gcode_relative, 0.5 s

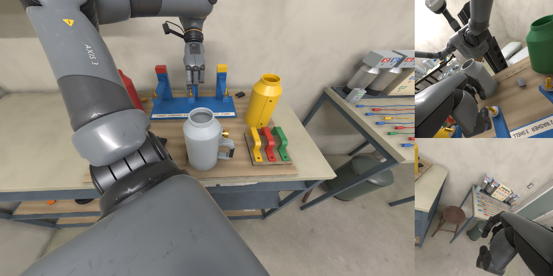R 588 -344 281, 0 -1 -100, 91 42 0, 7, tips 17 30 107, 25 63 109, 6 44 75, -13 40 66. L 342 492 198, -7 1 -100, 44 90 -2, 7, tips 18 -30 107, 25 -63 109, 6 -44 75, -13 -40 66. Base. Head 53 50. Camera 96 62 478, 38 52 -76, 80 -60 0

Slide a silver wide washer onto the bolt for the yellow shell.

T1 G91 G1 X0.0 Y0.0 Z-0.6 A0.0 B0.0 C0.0 S6.9
T2 G91 G1 X1.1 Y-4.2 Z3.6 A0.4 B-0.3 C2.5 S14.5
T2 M100 (thumb) -0.1 7.1 0.0
T2 M100 (index) 1.6 -6.9 0.1
